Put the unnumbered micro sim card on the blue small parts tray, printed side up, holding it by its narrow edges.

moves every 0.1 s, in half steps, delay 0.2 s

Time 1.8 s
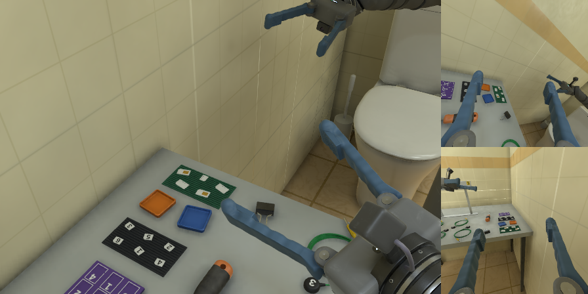C540 R535595461431507428428485568124e654598546 L514579340448507585578464551124e629594287

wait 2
R497500497503500503500
R496500493507498509500
R492500486513498515500e484508496
R488500480519496522500e476510496
R482500474525494528500e468512497
R480500466531492537500e460518492
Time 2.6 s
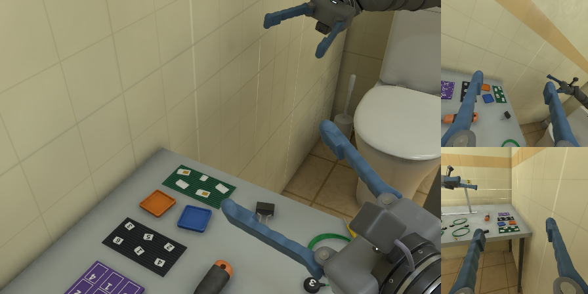C540 R534595459431507428428478566124e652600545 L514579340448507585578464551124e629594287

R476500459537492543500e452520491
R473500449543490550500e445520489
R473498441549490557500e434520487
R473496433554486566500e428518487
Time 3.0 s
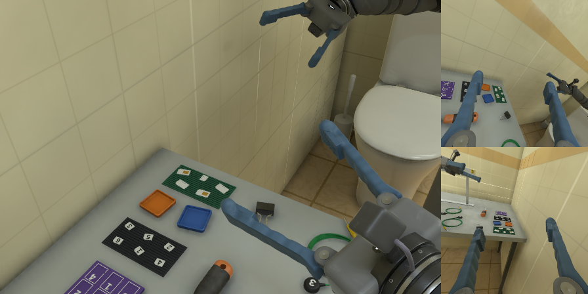C540 R531595454433505426434452557124e645603543 L514579340448507585578464551124e628594287

R472494425558486573500e419516486
R472492416564484580500e408512484
R474492408568482587500e400506485
R476492401572480594500e393500482
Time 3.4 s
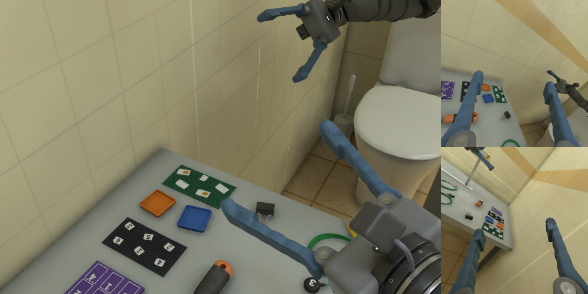C540 R526594442437504423456416532124e632606541 L514579340448507585578464551124e628594287

R479492396574478600500e387492482
R484492392578476607500e382484481
R490494391580474614500e378474481
R496498389584472620500e376462479
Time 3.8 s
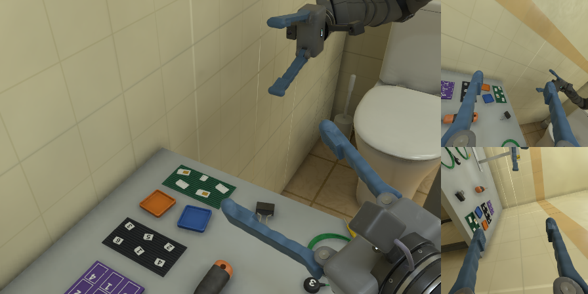C540 R522593426444504417508401490124e614606537 L514579340448507585579464551124e628594287

R499504392584470626500
R502510398585468630500
R504518405584466634500
R507524413585464638500
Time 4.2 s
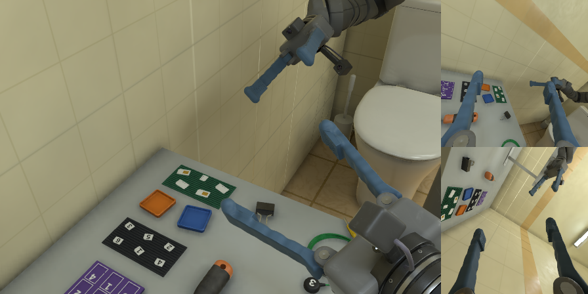C540 R521592407454508412571443458124e594599533 L514579340448507585579464551124e628594287

R506532426583460639500
R502538439583458639500
R498544455583456639500
R491548469580454635500e414392475
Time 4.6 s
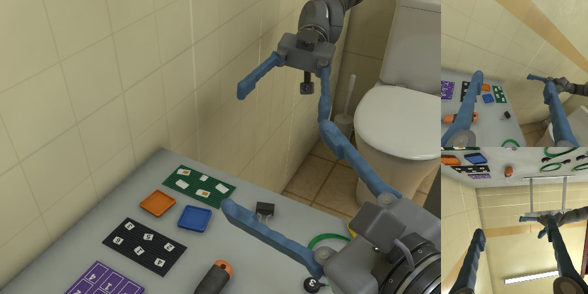C540 R522597392463519409587543474124e575586529 L514579340448507585578464551124e628594287

R485550485579452631500e424390474
R479550498576450628500
R472548512574450622500
R465546522572450615500
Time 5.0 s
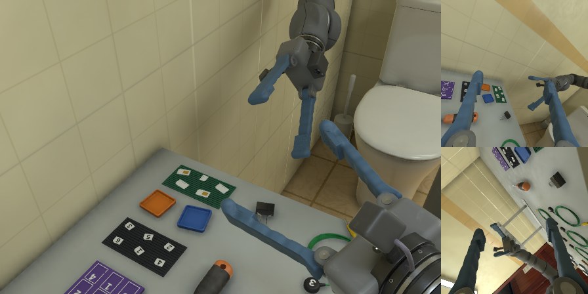C540 R520605388467533412529593524124e562569525 L514579340448507585578464551124e628594287

R457540533570452607500e459390474
R455536540565454598500
R453528547561456589500
R453522549558460579500
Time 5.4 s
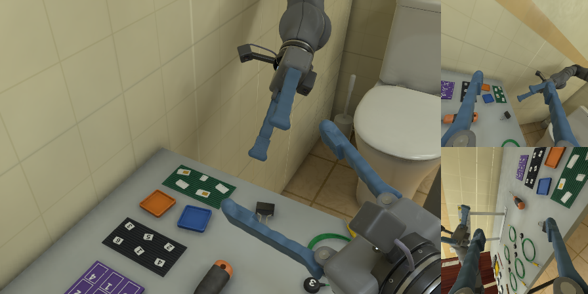C540 R514612391465544417468577555124e555552521 L514579340448507585578464551124e628594287

R453516549553462570500
R457512546546468560500e491430482
R462508542539472549500e494444485
R469504536532478541500e497456488
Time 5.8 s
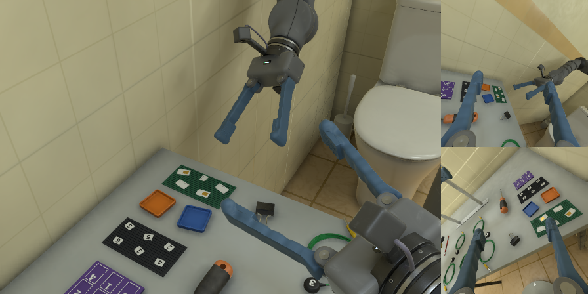C540 R506615400461553425425528559124e552538517 L514579340448507585578464551124e629594287

R475502528525482530500e497462490
R485502519518488520500
R491500511
hold
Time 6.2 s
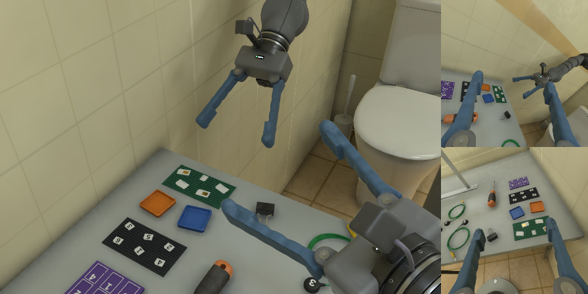C540 R501616405458557429415503553124e552531516 L514579340448507585578464551124e629594287

hold
hold
R499500498500500500466
R495504497
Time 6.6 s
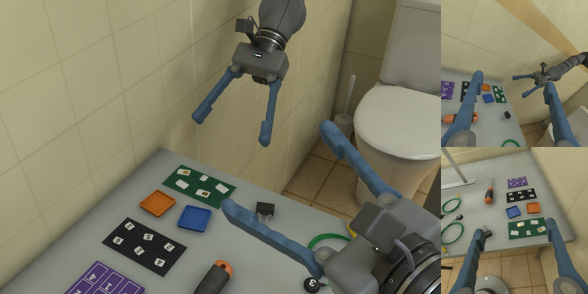C540 R501616406458557430414500552124e552530515 L514579340448507585578464551124e629594287

R488512493500500500460
R474524489500500500460
R460536482501500502460
R448552477501500502460
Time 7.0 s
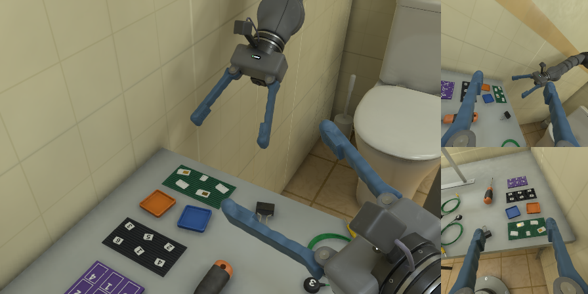C540 R498618404458558430414500552100e551532514 L514579340448507585578464551124e629594287

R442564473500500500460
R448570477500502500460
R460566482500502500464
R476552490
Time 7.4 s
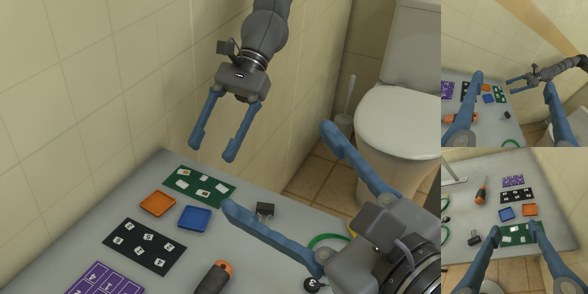C540 R490627401458558430414500551033e548541507 L514579340448507585578464551124e629594287

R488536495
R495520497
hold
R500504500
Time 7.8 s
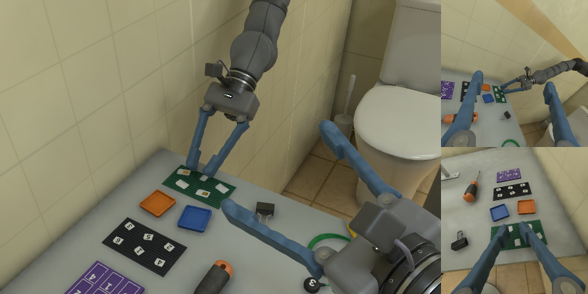C540 R487634399457558430415500552021e548548504 L514579340448507585578464551124e629594287

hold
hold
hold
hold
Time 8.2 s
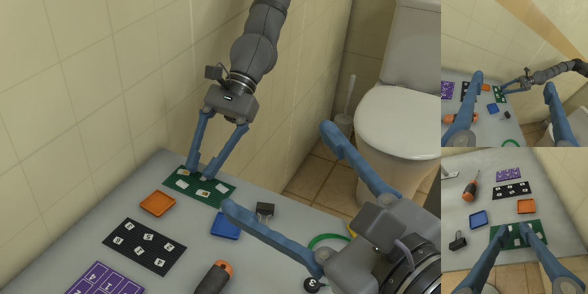C540 R487635399457557430415500552021e548549504 L514579340448507585578464551124e629594287

R500506500500498500486
R502512499
R502516499500496500500
R502516499
R500512500
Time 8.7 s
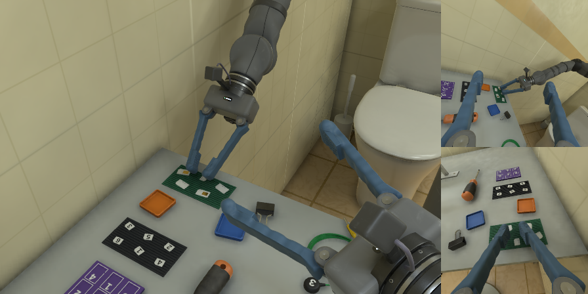C540 R487636399458558430414500551004e548550504 L514579340448507585578464551124e629594287

R500508500500498500500
R500504500
hold
hold
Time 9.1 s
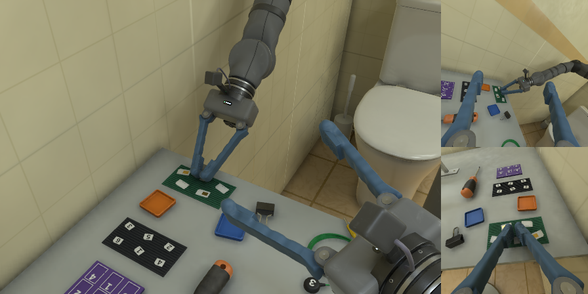C540 R487638399459558429413500550004e548552504 L514579340448507585578464551124e629594287

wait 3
R500502500
hold
R500504500
hold
R500504500
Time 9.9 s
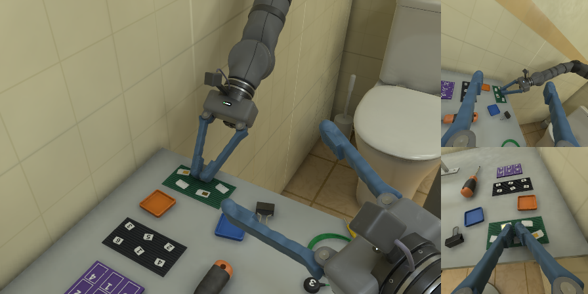C540 R487638399459558429413500550004e548552504 L514579340448507585578464551124e629594287

hold
R500504500
hold
hold
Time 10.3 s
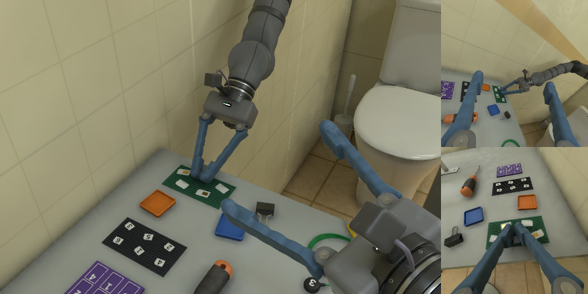C540 R487639399459557429413500550004e548553504 L514579340448507585579464551124e629594287

R500500500
hold
hold
hold
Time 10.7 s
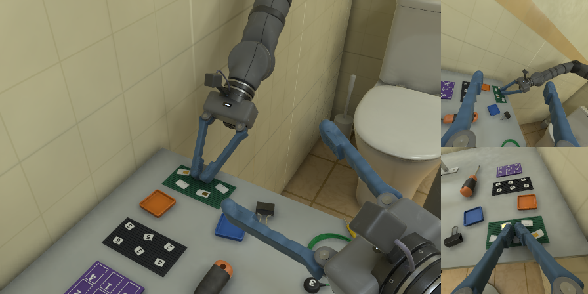C540 R487639399459558429413500550004e548553504 L514579340448507585578464551124e629594287

hold
hold
R501502502
R501504502498500501500
R501504504
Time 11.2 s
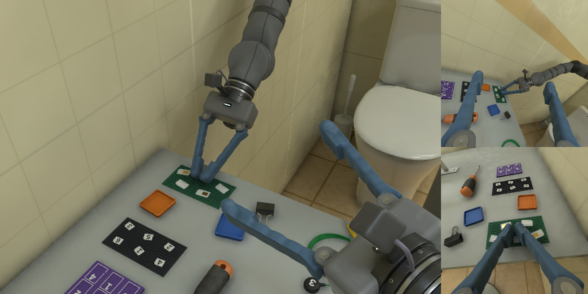C540 R487639399459557429413500550004e548553504 L514579340448507585578464551124e629594287

hold
R502504506
R504504505
R502504506
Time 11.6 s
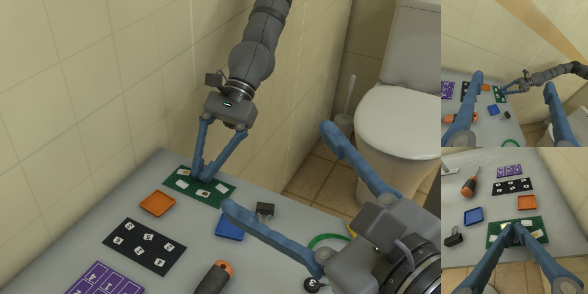C540 R487639400459557429413500550002e549554505 L514579340448507585578464551124e629594287

R502504508
hold
R502504508
R502504508
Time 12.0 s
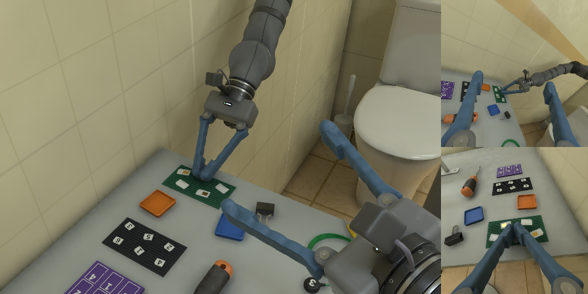C540 R487639400459557429413500550000e549554506 L514579340448507585579464551124e629594287

hold
hold
hold
R502500501
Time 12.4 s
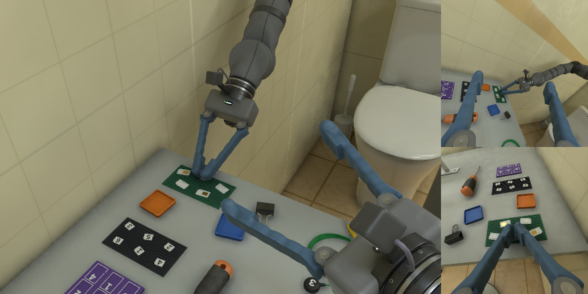C540 R487639401459557429413500550004e549554506 L514579340448507585579464551124e629594287

R502496499502500499509
R499490498
R497486497500500500500
R496486499
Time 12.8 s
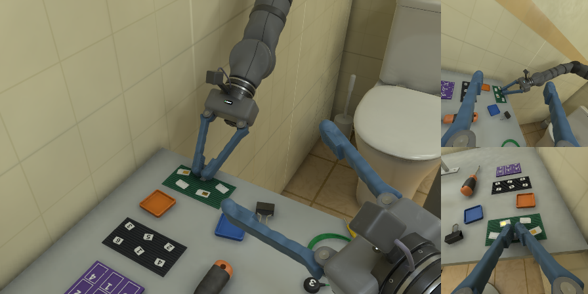C540 R487638401459557429413500550004e549553506 L514579340448507585578464551124e629594287

hold
hold
hold
R500500500
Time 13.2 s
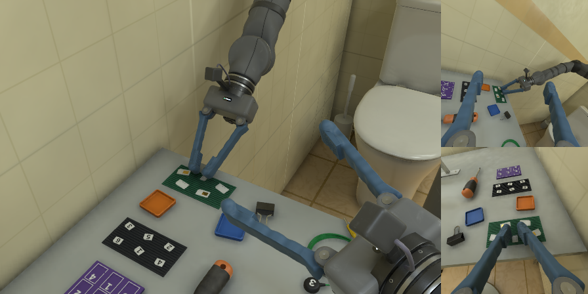C540 R487636401459557429413500550013e549552506 L514579340448507585578464551124e629594287

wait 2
R501502498500500500494
R501504496500502500500
R502508493
R500508494500504500500
R501506496
hold
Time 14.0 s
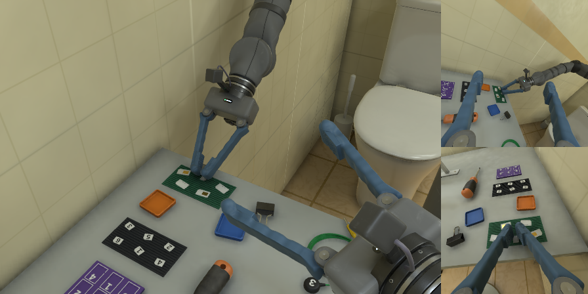C540 R487638400458557429414500551004e549552505 L514579340448507585578464551124e629594287

hold
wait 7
R500504500
R500506500
R499508498
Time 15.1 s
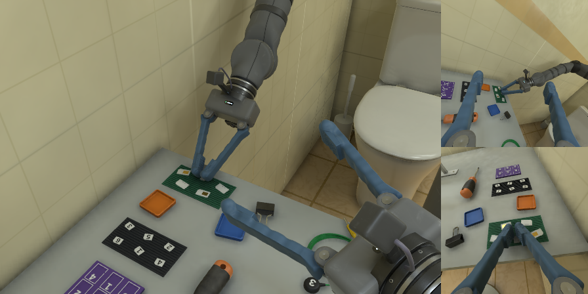C540 R487638400457557430414500552004e549553505 L514579340448507585578464551124e629594287

R499506498
R500506500
R501504504
hold
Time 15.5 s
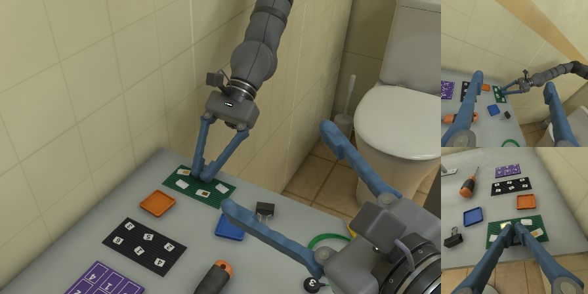C540 R487639400457557430414500552004e549554505 L514579340448507585579464551124e629594287

R502504506
R502504506
R502504508500500500497
hold
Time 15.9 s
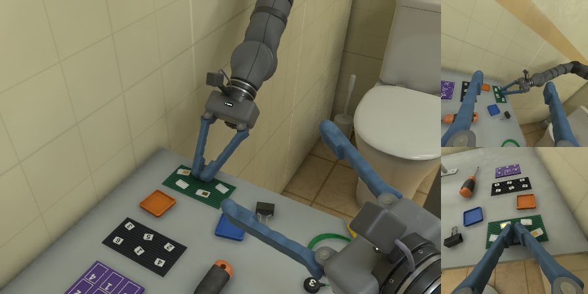C540 R487639400457557430414500552000e549554505 L514579340448507585578464551124e629594287

R502504508
hold
R502508508502500499506
R501504504
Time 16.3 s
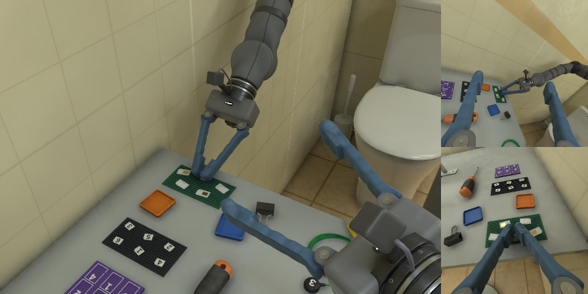C540 R487639401457557430414500552000e549554506 L514579340448507585579464551124e628594287

hold
R501500502
R502496499499500498511
R499490498
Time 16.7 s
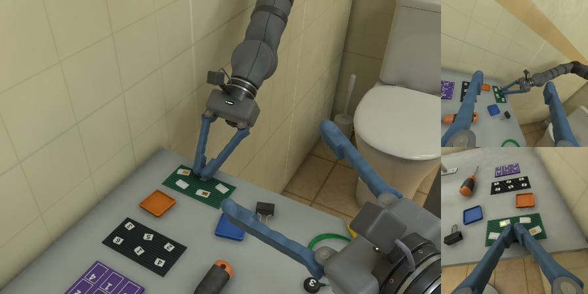C540 R487639402457557430414500552002e549554507 L514579340448507585578464551124e629594287

R497486497500500500500
R496486499
hold
hold
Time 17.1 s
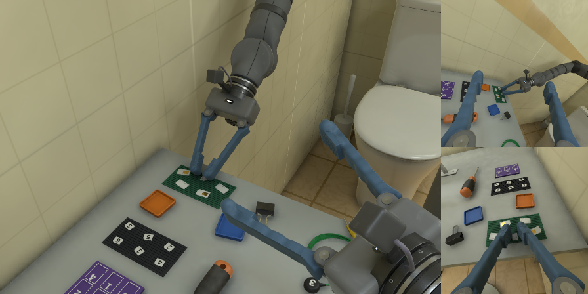C540 R487637401458557430414500552013e549552506 L514579340448507585578464551124e629594287

hold
R501502496500498500494
R502504491500494500500
R501508489500492500500
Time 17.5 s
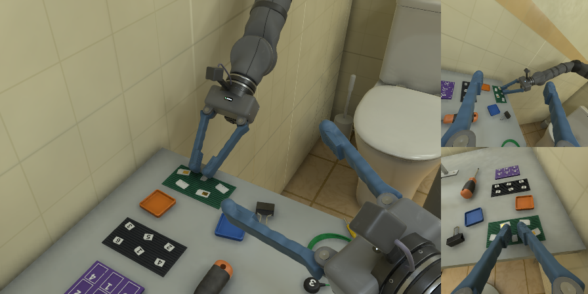C540 R487637401458557430414500551013e549551506 L514579340448507585578464551124e629594287

R501510489500490500500
hold
hold
R499500498
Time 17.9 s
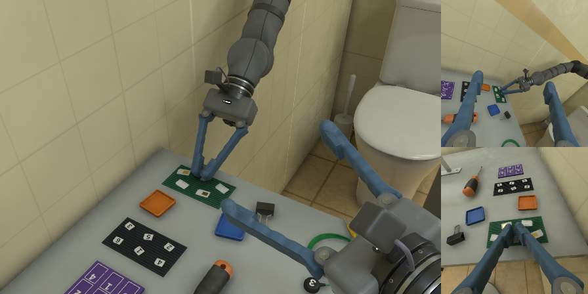C540 R487638400461557428412500547004e549553505 L514579340448507585578464551124e629594287

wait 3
R500502500
R500504500
R500506500
R500506500
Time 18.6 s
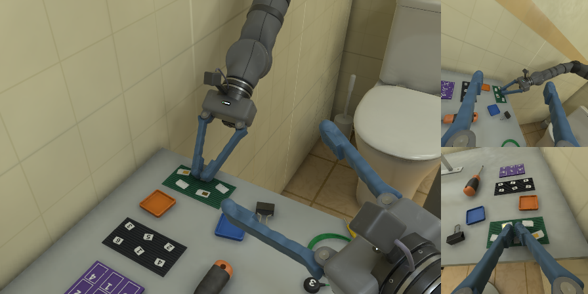C540 R487638399462557427412500547004e549553505 L514579340448507585578464551124e629594287

hold
R503504503
hold
R504504505
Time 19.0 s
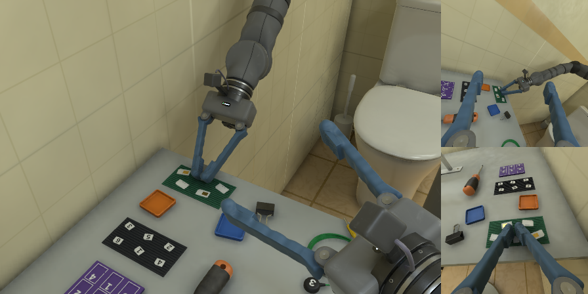C540 R487639399461557427412500547004e549554505 L514579340448507585578464551124e629594287

R504504505
R506504507
R506504507
R506504507
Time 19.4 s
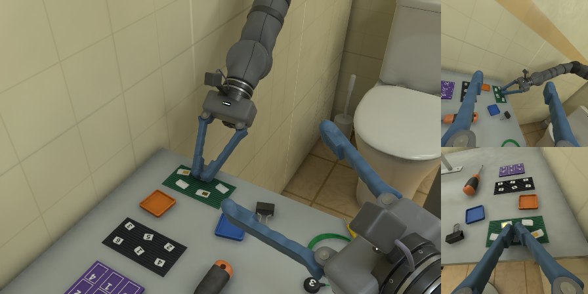C540 R488639400461557427412500547004e549554505 L514579340448507585578464551124e629594287

hold
hold
hold
hold
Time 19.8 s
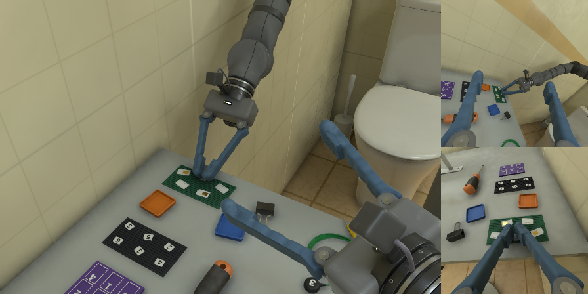C540 R488639401461557427412500547004e549554506 L514579340448507585579464551124e629594287

hold
hold
R498502501
R498500499
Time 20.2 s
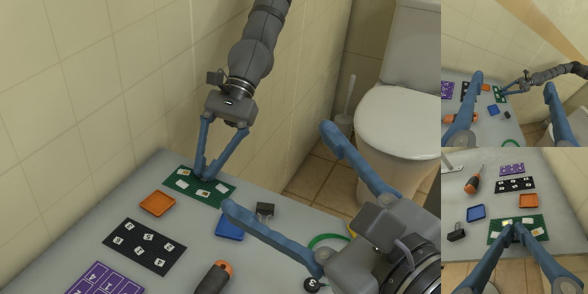C540 R488639401461557427412500547003e549554506 L514579340448507585579464551124e629594287

R498496499
R497494497
R497494497500504500500
R497496497500506500500
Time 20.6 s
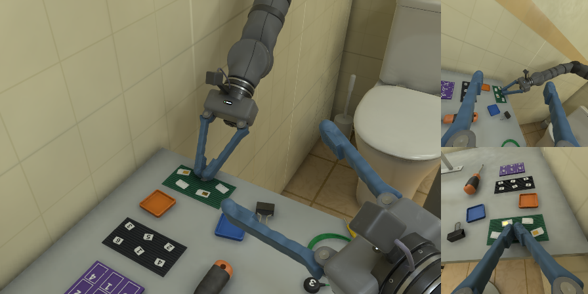C540 R488638400462557427412500547004e549553506 L514579340448507585578464551124e629594287

R497498497500508500500
R497500497500508500500
R499504498
R499506498500504500500
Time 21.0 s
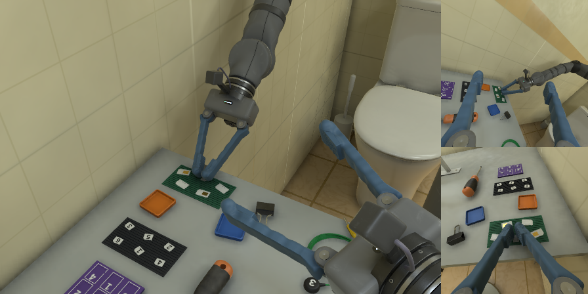C540 R488638400459557429413500550004e549553505 L514579340448507585578464551124e629594287

R500506500
R500506500
hold
R499504504
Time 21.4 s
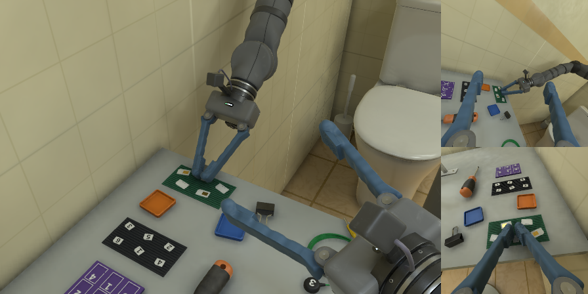C540 R487639400458557430414500552002e549553505 L514579340448507585578464551124e629594287

hold
R498504507500500500497
R500504506500500500505
R500504506
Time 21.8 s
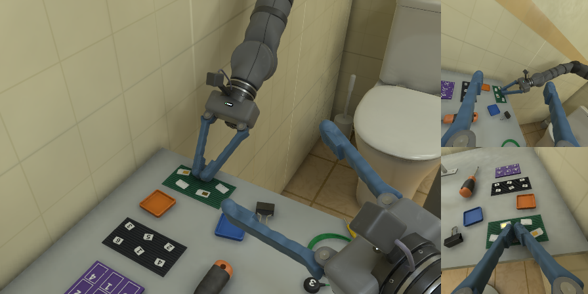C540 R487639400457557430414500552003e549554505 L514579340448507585578464551124e629594287

R498504509
R498504509
R498504509
R498504509
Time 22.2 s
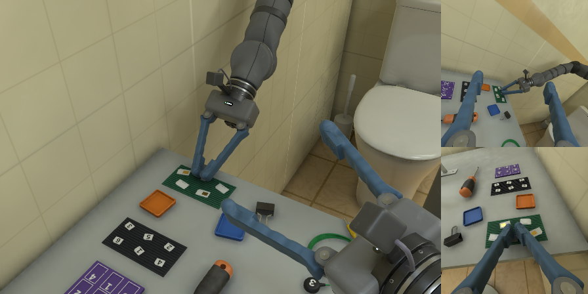C540 R487639401457557429414500552003e549554506 L514579340448507585578464551124e629594287

R498504509
R496504509
hold
hold
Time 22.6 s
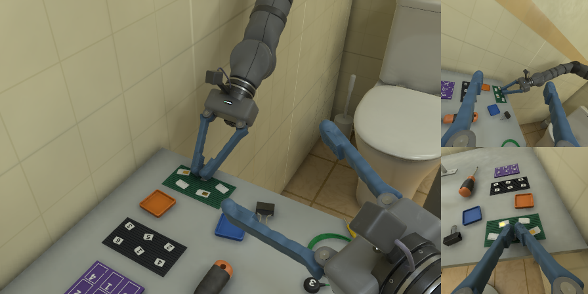C540 R487639402458557429414500552003e549554507 L514579340448507585579464551124e629594287

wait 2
R501502502
R500500500
R498496501
R497494497
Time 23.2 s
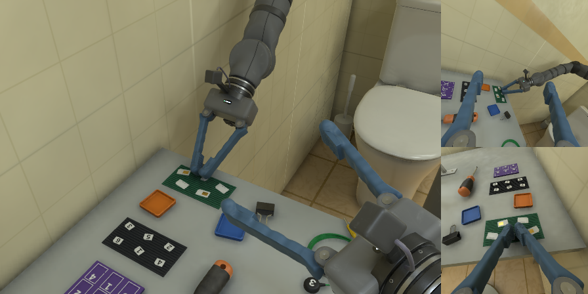C540 R487639402457557430414500552003e549554507 L514579340448507585579464551124e629594287

R493494491
R492496486
R491498484
R490502486500502500500
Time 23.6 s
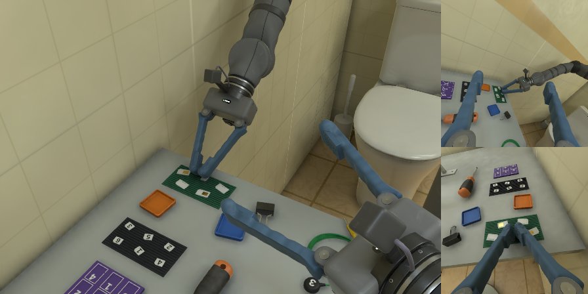C540 R486638401457557430414500552003e549553505 L514579340448507585578464551124e629594287

R493504491
R496506495
R499506498
hold
